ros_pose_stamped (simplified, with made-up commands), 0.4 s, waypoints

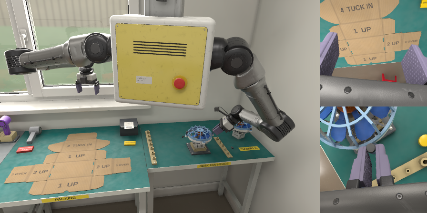R 433 -269 886, 3 64 -77, 100 -5 0, 11. L 360 480 1100, 0 0 -100, 0 -100 0, 94. Base. Camera -720 -105 1540, 90 14 -41, 17 -99 3
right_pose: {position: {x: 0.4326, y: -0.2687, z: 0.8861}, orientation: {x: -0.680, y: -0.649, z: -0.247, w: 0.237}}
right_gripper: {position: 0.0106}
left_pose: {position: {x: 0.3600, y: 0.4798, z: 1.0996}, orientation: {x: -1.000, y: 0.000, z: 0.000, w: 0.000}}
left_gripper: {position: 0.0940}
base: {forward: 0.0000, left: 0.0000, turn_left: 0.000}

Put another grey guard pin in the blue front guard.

right_pose: {position: {x: 0.4328, y: -0.2684, z: 0.8814}, orientation: {x: -0.685, y: -0.648, z: -0.235, w: 0.238}}
right_gripper: {position: 0.0065}
left_pose: {position: {x: 0.3599, y: 0.4794, z: 1.0995}, orientation: {x: -1.000, y: 0.000, z: 0.000, w: 0.000}}
base: {forward: 0.0001, left: 0.0001, turn_left: 0.000}
